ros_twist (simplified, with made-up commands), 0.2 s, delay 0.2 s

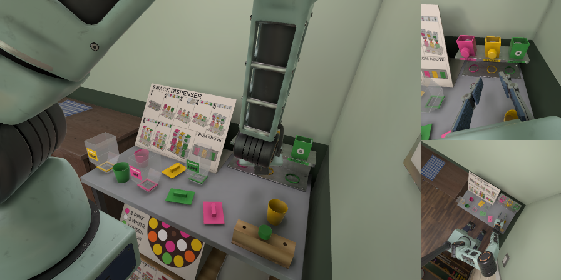R 525 -196 162, 81 4 -58, 21 -95 23, 46. Base. Camera -32 -270 506, 80 37 -48, 45 -89 5

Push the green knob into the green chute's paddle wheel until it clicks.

twist: {linear: {x: -0.149, y: -0.011, z: 0.025}, angular: {x: -0.73, y: 0.94, z: 0.45}}
gripper: {position: 0.046}
cmd_vel: {linear: {x: 0.000, y: 0.000}, angular: {z: 0.00}}
